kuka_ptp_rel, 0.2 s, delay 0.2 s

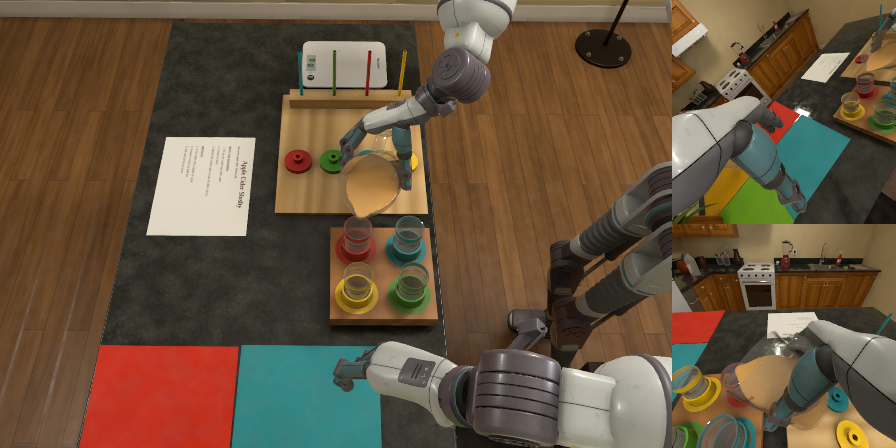R joints 118 20 -118 110 51 -53 134, 666 153 157, 9 48 -87, 97 -23 -3, 104, tips 21 -8 153, 29 117 155, 5 115 155. L joints -5 100 19 89 111 -62 -18, 598 639 296, -1 -1 -100, -95 32 0, 119, tips 21 14 152, 30 -130 154, 6 -130 154. Torso joints 566. Base. Camera 660 901 1125, 6 -54 -84, -99 -12 1

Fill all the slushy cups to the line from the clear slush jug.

R: PTP_REL {A1 0.35, A2 -0.40, A3 -0.05, A4 -0.36, A5 0.91, A6 -0.22, A7 -1.00}
R: GRIP(89.3)
